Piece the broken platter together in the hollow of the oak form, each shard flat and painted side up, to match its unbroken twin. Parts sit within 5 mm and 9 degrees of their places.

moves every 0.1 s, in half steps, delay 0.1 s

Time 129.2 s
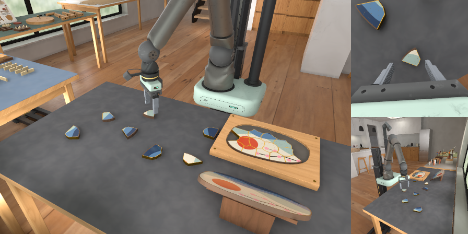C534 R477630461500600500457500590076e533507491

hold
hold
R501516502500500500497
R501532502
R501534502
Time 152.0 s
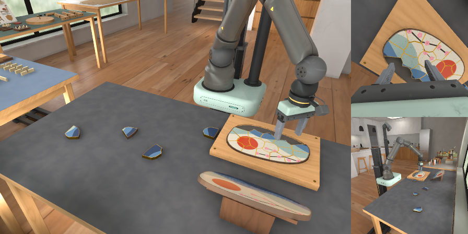C534 R590623407500600500403500474075e565513475

R371496522500548500500
R370498521500548500500
R370500521500548500503
R370500521500546500500
R370500521500546500500
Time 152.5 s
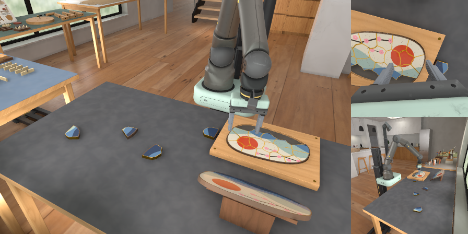C534 R555622413500600499402500520078e555507484

R371500522503548501500
R370500521501548502504
R370500521500548500500
R370500521500548500500
R370500521501548502500e470510485
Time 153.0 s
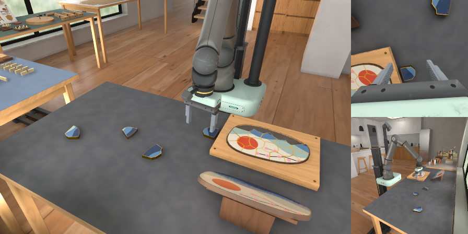C534 R519622419501600500421501561082e546507486

R372500520501548502500e469514479
R371500522500548500500
R368502522500548500503
R370504521501548502500
R374510520501546502500
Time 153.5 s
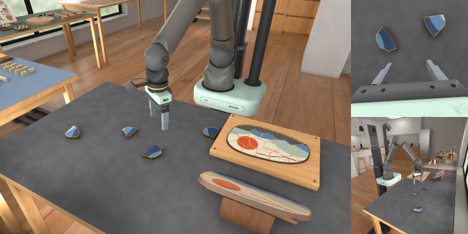C534 R483622425501600500457500590085e535511481

R381520521498544501500
R402530515498536501500
R434540510500524500500
R465536505501512502500
hold
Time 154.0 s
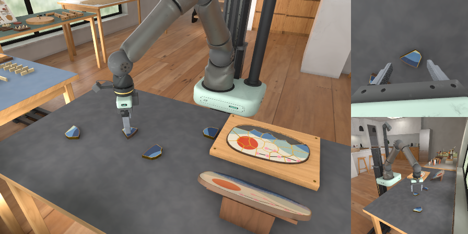C534 R457630429501600500488500599085e520521473

R500502500
R500500500498500501500
R500500500
hold
R502508499500500500497
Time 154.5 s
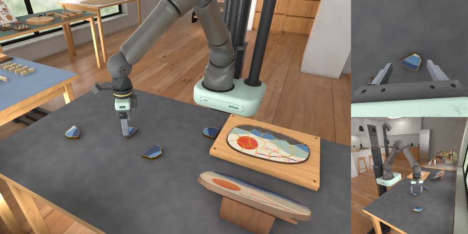C534 R457631429500600500489500599085e519522472

R502524499
R501532502
R501530502
R501520502
R500508500
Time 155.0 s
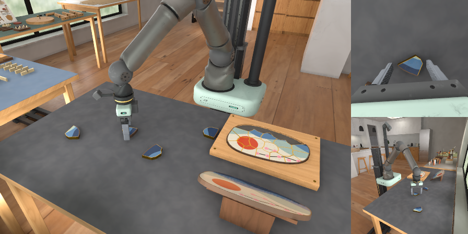C534 R457637429500600500489500599082e518525470

R500502500500500500460
R500500500500500500460
R500500500500500500460
R500500500500500500490
R500494500500500500490
